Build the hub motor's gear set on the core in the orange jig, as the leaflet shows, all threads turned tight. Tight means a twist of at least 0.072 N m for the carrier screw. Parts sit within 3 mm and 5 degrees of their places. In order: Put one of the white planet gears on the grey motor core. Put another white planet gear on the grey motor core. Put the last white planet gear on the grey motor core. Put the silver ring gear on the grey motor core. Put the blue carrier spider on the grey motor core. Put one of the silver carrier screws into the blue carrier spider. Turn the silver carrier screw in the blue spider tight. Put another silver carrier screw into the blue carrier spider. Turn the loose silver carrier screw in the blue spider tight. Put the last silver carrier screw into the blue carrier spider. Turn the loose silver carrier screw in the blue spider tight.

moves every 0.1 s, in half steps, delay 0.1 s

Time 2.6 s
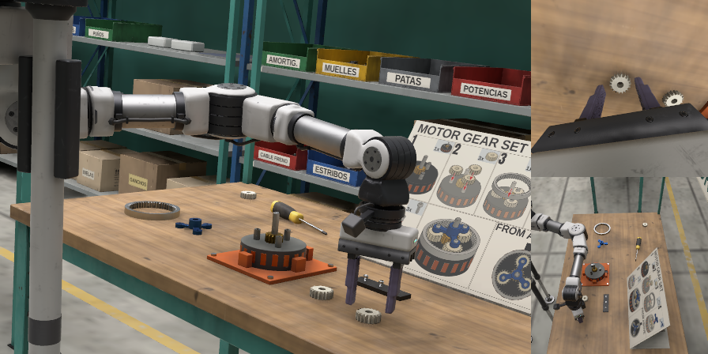C511 R552613576500600500407500537053e489549640

R498520500500502500500
R500508500
hold
R500500500
R500500500500500500460
R500500500500500500460
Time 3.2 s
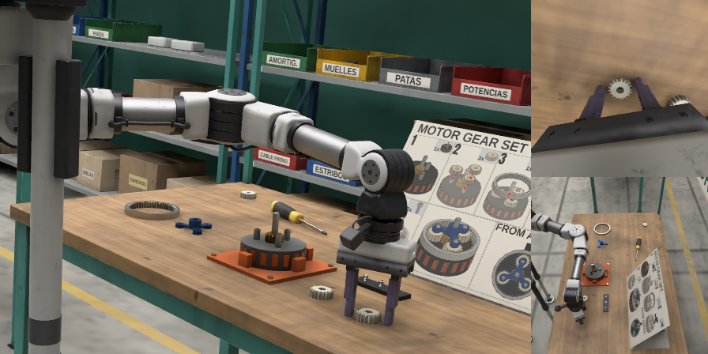C511 R552617576500600500408500538053e489552640

R500500500500500500460
hold
R500500500500500500460
R500500500500500500490
R500500500500500500490
R500500500500500500490
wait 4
R500478502
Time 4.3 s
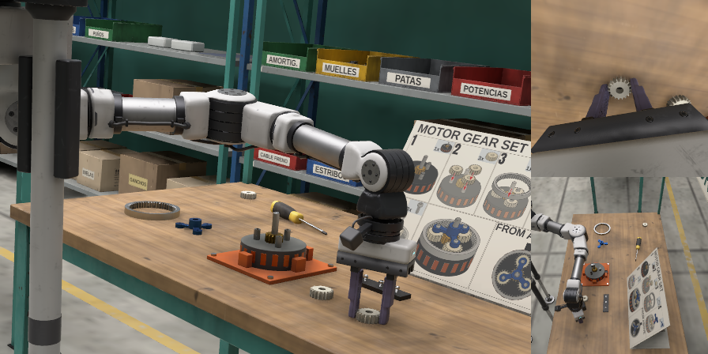C511 R552617576500600500408500538038e489552641

R496452506
R486426529500502500500
R474416556500506500500
R462428587500508500500
R454450606500510502500
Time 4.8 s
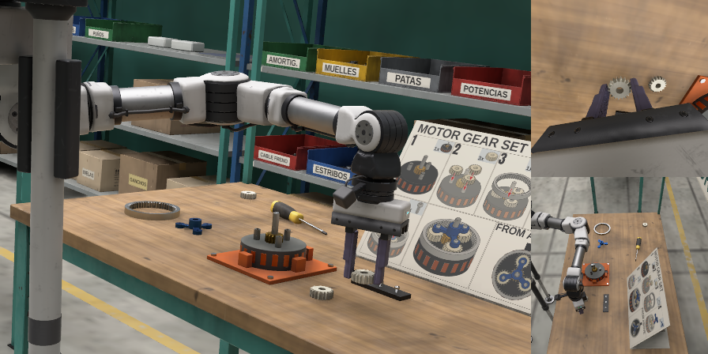C511 R548601584501600500409501541038e486544647

R449462616500512502500
R449462618500512502500
R449464618500512502500
R447468618500512502500
R447472618500512502500
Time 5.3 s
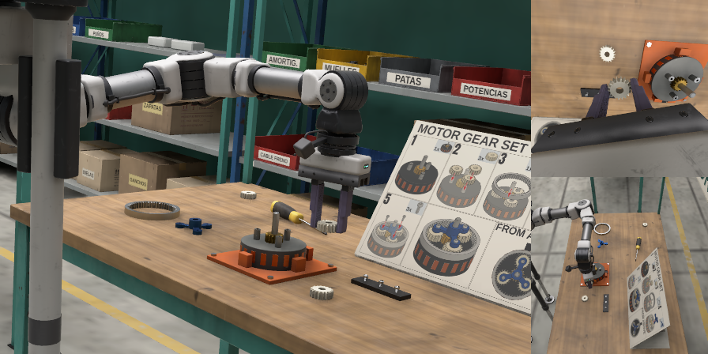C511 R534591615500600500414500550038e469538672

R449478616500512502500
R454488604500510502500
R460498587500508502500
R473508562502506500500
R483512539502504500500
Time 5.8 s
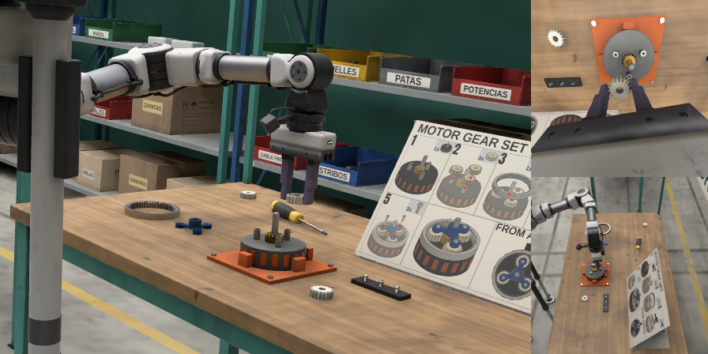C511 R522587642500600500418500558038e447537689

R491510519
hold
hold
hold
R502520500e504520502
R502540502500502500500e502528504
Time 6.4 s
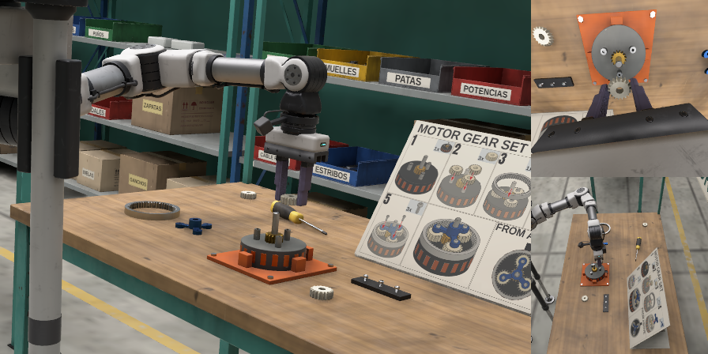C511 R520589645500600501419499559038e443538691

R502548502
R500538502
R500522502
hold
hold
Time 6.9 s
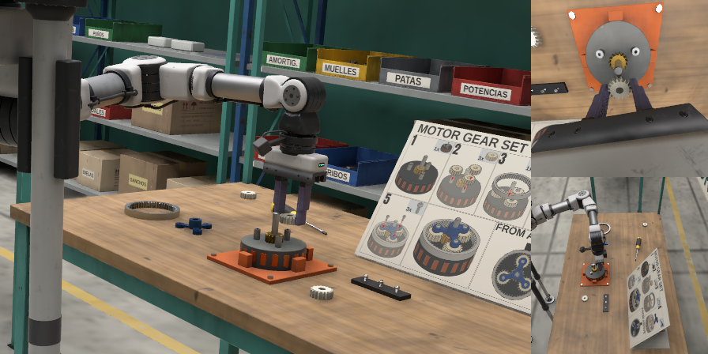C511 R521598646500600501420499560038e444544692

hold
R498506498
R496512496
R496512496
R498508498
R498506500
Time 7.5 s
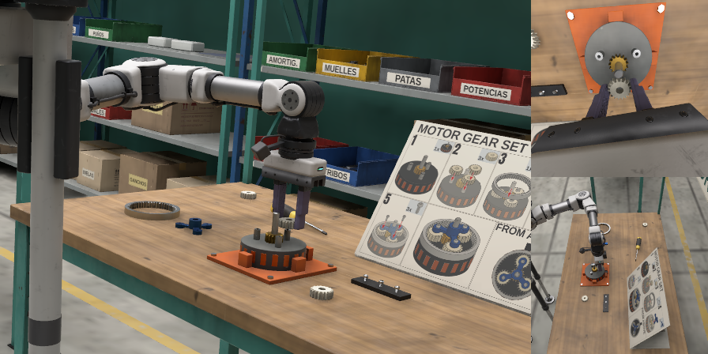C511 R520600645500600501420499560038e443545692

R500506500
R500506500
R500506500
R500506500
hold
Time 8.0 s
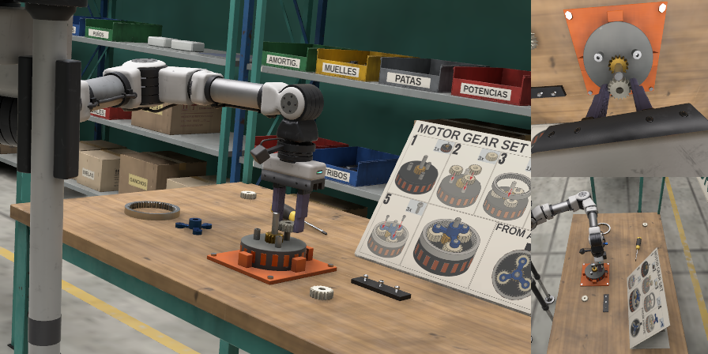C511 R520601645500600501420499560038e443545692

hold
R500504500
R498504498500498500500
hold
R498504498500498500500
R500502500500500500500
R502502500500502500500
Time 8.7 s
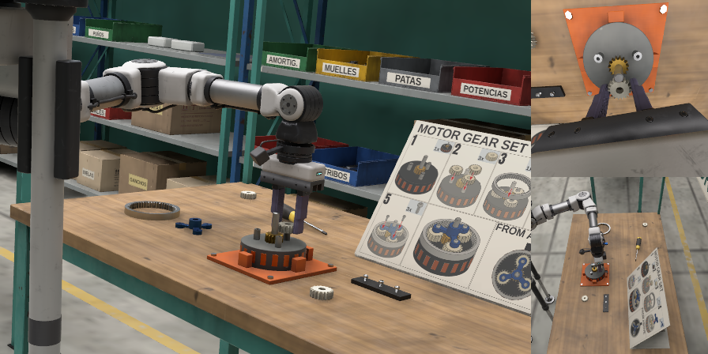C511 R520602645500600501419499559038e443545692

hold
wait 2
R500502500
R500506500
R500510500
R500512500
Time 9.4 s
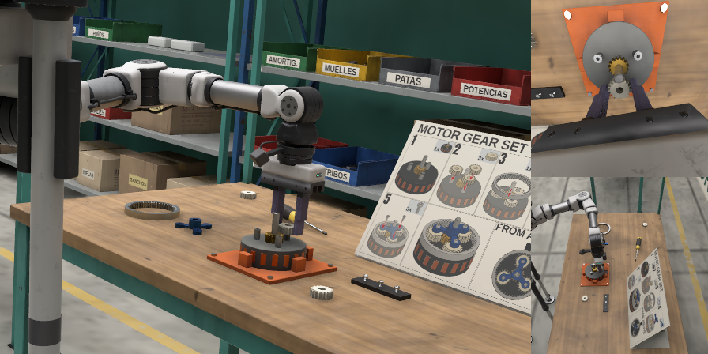C511 R520603645500600501420499559038e443546692

R500512500
R500512502
R500512500
R500508500
hold
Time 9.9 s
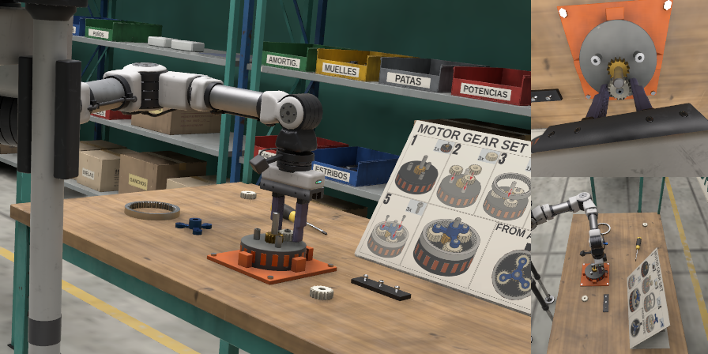C511 R520606645500600501420499559038e443547692

hold
R500502500500500500510
R500502500500500500508
hold
hold
hold
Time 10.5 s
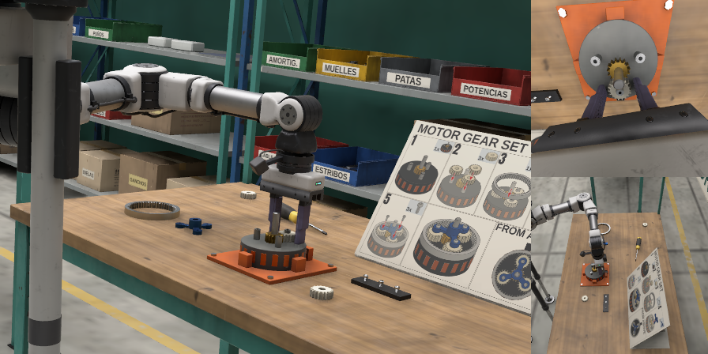C511 R520607645500600501420499559047e444548692

hold
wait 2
R500478500
R500454500500500500506
R504424494500498500500
R507408481500496500500
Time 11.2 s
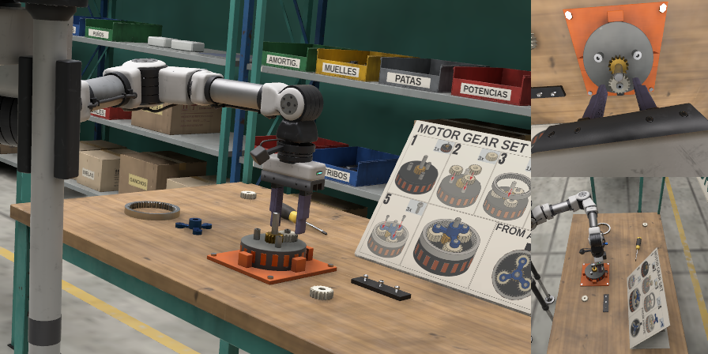C511 R520600645500600501419499559046e443545692

R518424447500488500500
R527460412500480500500
R534504393500478500500
R536536391500478500500
R534554395498476500500
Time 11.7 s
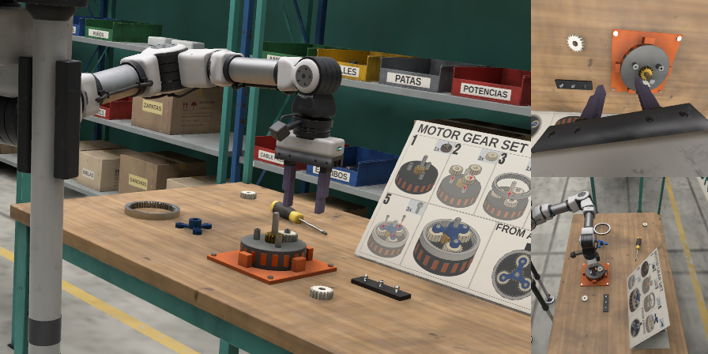C511 R527589626500600501412499547052e455536684

R531560401498478500500
R526558416500482498500
R521548430500486498500
R516536451498488498500
R512524467498492498500
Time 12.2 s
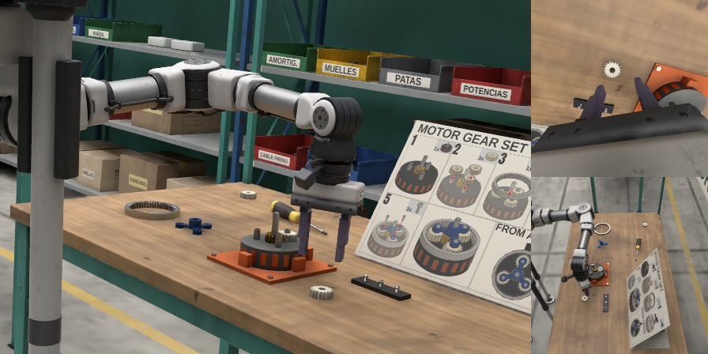C511 R534603603500600500405500531052e472542670

R505510486
R500502496500500500500
R500500500
hold
R500504500
R500514500
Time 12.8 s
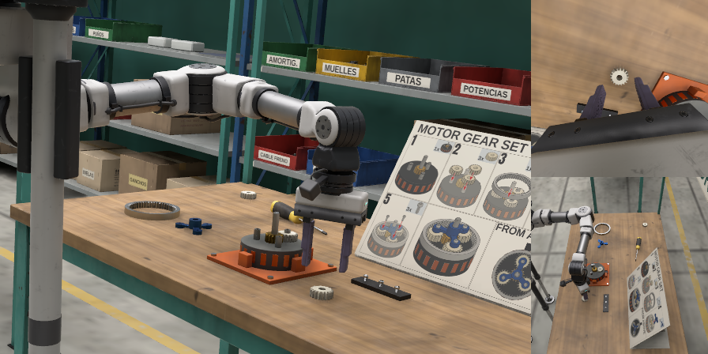C511 R535605600500600500404500529052e474543667

R500528500
R500542500
R500548500
R500540498
R500528498
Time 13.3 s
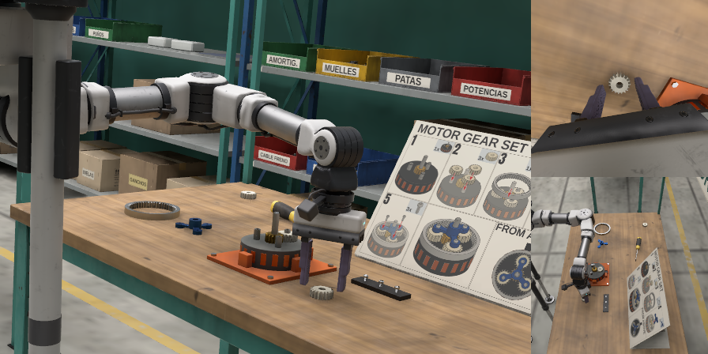C511 R535615600500600500404500529052e475547667

R500514500
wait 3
R500500500500500500460
R500500500500500500460
R500500500500500500460
hold
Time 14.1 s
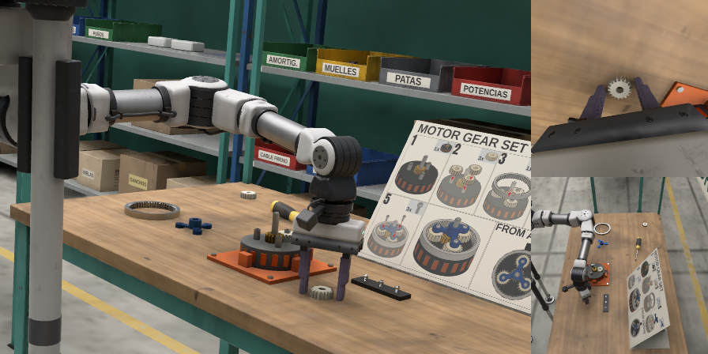C511 R535617600500600500404500529052e475549667

R500500500500500500461
hold
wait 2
R500482500
R500460500
R500436500
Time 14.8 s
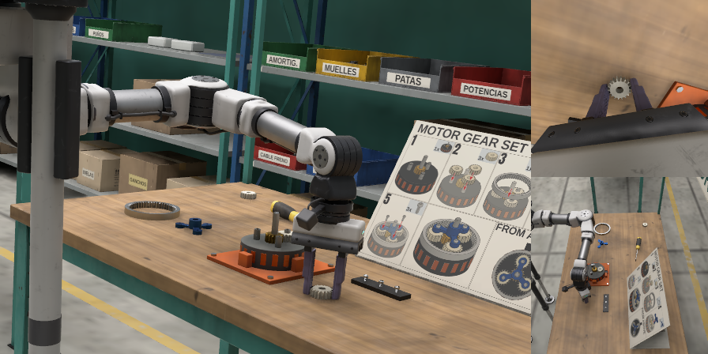C511 R535616600500600500404500529038e475549667

R500422500
R500416500
R500416500
R500420500
R500428500
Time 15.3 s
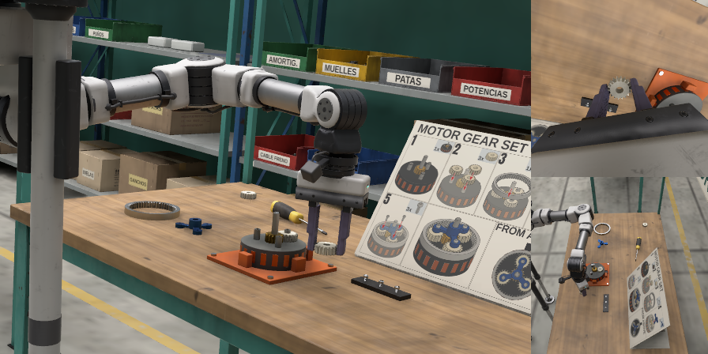C511 R535596600500600500404500529038e474539667

R500448500
R500466500
R500482500
hold
hold
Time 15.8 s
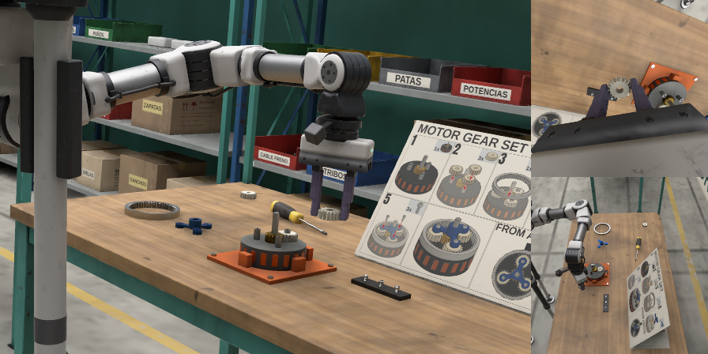C511 R535583600500600500404500529038e473533665

hold
B504498500
B515492500
B529485500
R506504504500500502500 B539480500
R504504504 B541480500
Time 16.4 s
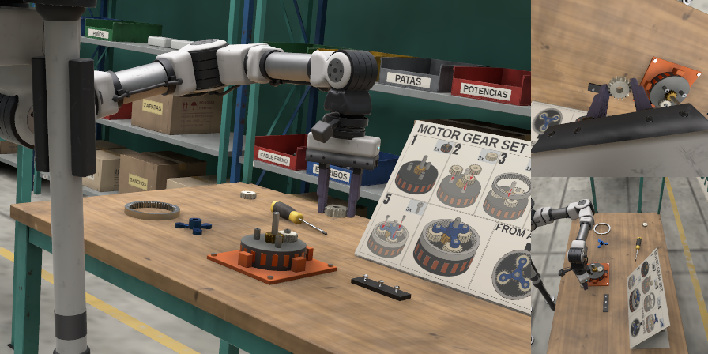C511 R540583604500600500404500529038e478532670

B534483500
B520490500
hold
hold
hold
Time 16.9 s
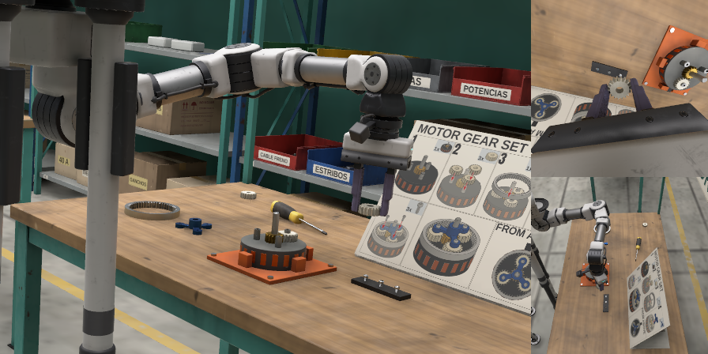C511 R553584615499600500404499529038e491533680

hold
hold
hold
hold
R483506509500494500500
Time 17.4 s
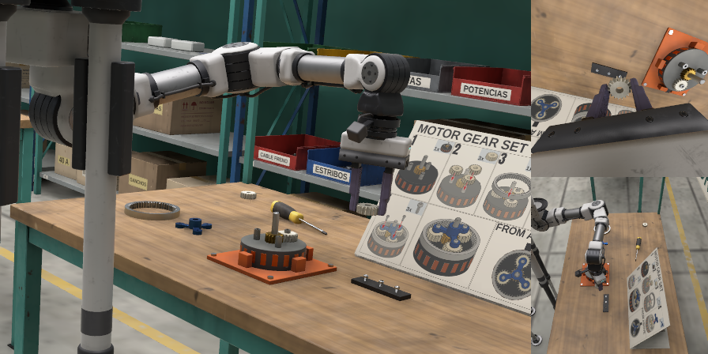C511 R552583615500600500404499529038e490533680

R459512519500488500500
R430518533500480500500
R409524543500474500500
R397528548500470500500
R395530550500470502500
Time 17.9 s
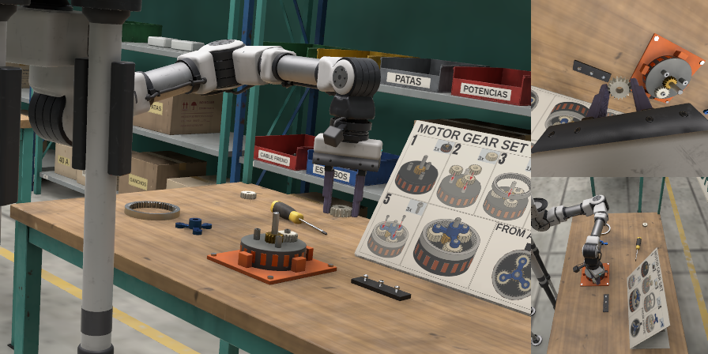C511 R539587621500600500401500515038e481532690

R407534543500474502500
R426536534500480502500
R455534521500486502500
R479530510
R492518503500498500500
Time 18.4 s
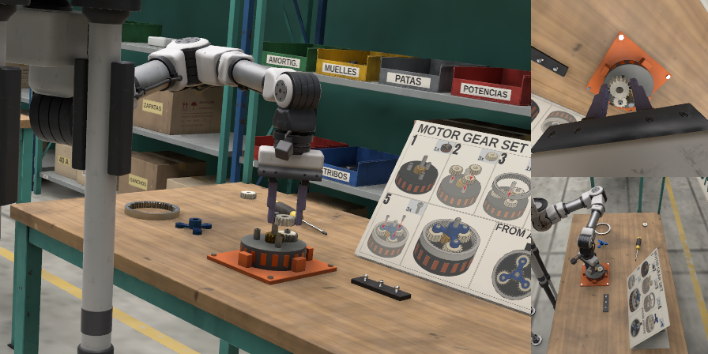C511 R517596631500600501400500494038e464534703

R498506500
hold
hold
R500508502
R498514506
